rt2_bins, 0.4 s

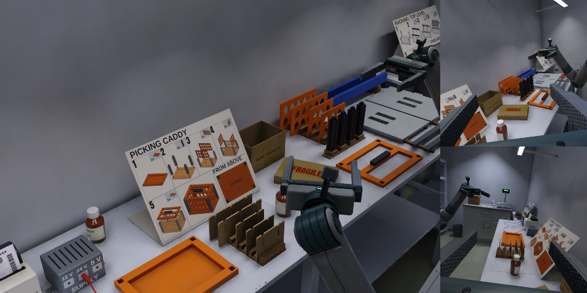R 432 -311 365, 42 90 -7, 91 -42 -1, 128. L 461 304 391, 23 -97 -7, -97 -23 1, 128. Base. Camera 245 1261 985, 38 -78 -49, -90 -43 -3

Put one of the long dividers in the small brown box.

0 126 126 128 128 128 128 0 126 126 129 128 128 128 0 150 149 114
